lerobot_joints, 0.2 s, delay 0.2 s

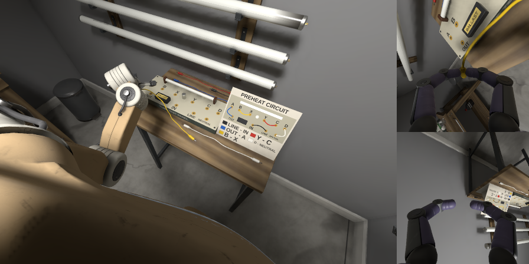R joints 85 94 -103 139 -36 -22 5, 344 -348 988, 58 27 -77, -42 91 0, 25, tips 0 -21 130, 0 20 130. L joints 11 10 13 104 49 -76 -23, 429 540 911, 48 43 -77, -58 -50 -64, 6, tips 0 12 130, 0 -11 130. Torso joints 565. Base. Head 31 56. Camera 77 35 1422, 48 28 -83, 51 -86 0
{"right_j1.pos": 84.5, "right_j2.pos": 94.2, "right_j3.pos": -103.0, "right_j4.pos": 139.1, "right_j5.pos": -35.5, "right_j6.pos": -22.5, "right_j7.pos": 4.8, "right_grip.pos": 20, "right_thumb_x.pos": 0.0, "right_thumb_y.pos": -20.9, "right_thumb_z.pos": 129.8, "right_index_x.pos": 0.0, "right_index_y.pos": 20.3, "right_index_z.pos": 130.3, "left_j1.pos": 11.1, "left_j2.pos": 10.3, "left_j3.pos": 13.5, "left_j4.pos": 103.6, "left_j5.pos": 48.6, "left_j6.pos": -75.7, "left_j7.pos": -23.0, "left_grip.pos": 5, "left_thumb_x.pos": 0.0, "left_thumb_y.pos": 12.4, "left_thumb_z.pos": 129.6, "left_index_x.pos": 0.0, "left_index_y.pos": -10.6, "left_index_z.pos": 129.7, "t1.pos": 564.6, "forward.pos": 0.0, "left.pos": 0.0, "turn_left.pos": 0.0, "pan.pos": 30.6, "tilt.pos": 56.0}

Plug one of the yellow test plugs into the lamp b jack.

{"right_j1.pos": 84.5, "right_j2.pos": 94.3, "right_j3.pos": -103.0, "right_j4.pos": 139.1, "right_j5.pos": -35.4, "right_j6.pos": -22.4, "right_j7.pos": 4.7, "right_grip.pos": 20, "right_thumb_x.pos": 0.0, "right_thumb_y.pos": -21.2, "right_thumb_z.pos": 130.6, "right_index_x.pos": 0.0, "right_index_y.pos": 20.9, "right_index_z.pos": 130.6, "left_j1.pos": 32.8, "left_j2.pos": -7.5, "left_j3.pos": 54.0, "left_j4.pos": 93.0, "left_j5.pos": 20.1, "left_j6.pos": -65.6, "left_j7.pos": -15.1, "left_grip.pos": 0, "left_thumb_x.pos": 0.0, "left_thumb_y.pos": -2.4, "left_thumb_z.pos": 119.4, "left_index_x.pos": 0.0, "left_index_y.pos": 11.3, "left_index_z.pos": 114.5, "t1.pos": 564.6, "forward.pos": 0.0, "left.pos": -0.2, "turn_left.pos": 0.0, "pan.pos": 30.6, "tilt.pos": 56.0}
